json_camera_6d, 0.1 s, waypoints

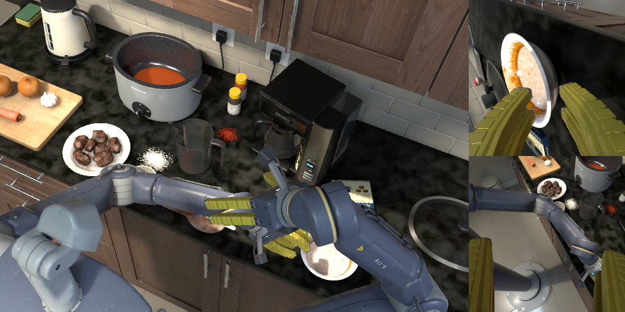R 10 76 996, -56 -5 83, 79 -33 52, 110. L 182 252 1451, 74 49 45, -66 41 64, 31. Camera 1365, 5 -60 -80
{"right": {"position": [0.010, 0.076, 0.996], "rotation": [-0.248, -0.943, -0.222, 0.791, -0.330, 0.516], "gripper": 0.110}, "left": {"position": [0.182, 0.252, 1.451], "rotation": [-0.128, 0.771, -0.624, -0.655, 0.407, 0.637], "gripper": 0.031}}

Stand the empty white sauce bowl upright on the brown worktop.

{"right": {"position": [0.010, 0.076, 0.996], "rotation": [-0.248, -0.943, -0.222, 0.791, -0.330, 0.515], "gripper": 0.110}, "left": {"position": [0.172, 0.237, 1.428], "rotation": [-0.130, 0.770, -0.625, -0.653, 0.408, 0.638], "gripper": 0.071}}
